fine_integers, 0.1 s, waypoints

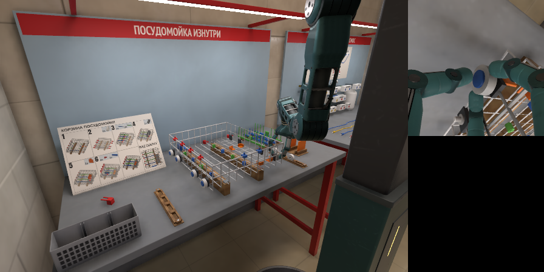R 307 -150 79, 0 34 -94, 0 94 34, 26, tips 0 -13 147, 22 13 152, -23 13 152. Base. Camera -265 596 505, 81 -47 -34, -51 -86 -4
30743,-15016,7920,2,-30925,-5443,2641,0,-1310,14718,2197,1268,15187,-2256,1302,15195,0,0,0

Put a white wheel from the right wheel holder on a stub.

30743,-14978,7875,1,-30822,-5987,1269,0,-1309,14700,548,356,14409,-657,361,14455,4,0,0
